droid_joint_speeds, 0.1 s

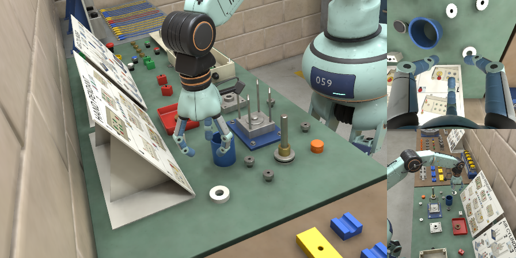R joints 0 53 58 0 65 -36, 652 -2 104, -1 -1 -100, 81 59 -1, 56, tips 0 -36 147, 31 18 147, -31 18 147. Torso joints 313. Base. Camera 1046 455 546, -52 -65 -55, -71 69 -15

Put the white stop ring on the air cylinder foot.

[-0.18, 0.39, -0.54, -0.02, 0.15, 0.18, 0.61, 0.000, 0.000, 0.000, 0.000, 0.000, 0.000, 0.000, 0.000, 0.000, 0.000, 0.000, 0.000, 0.00]
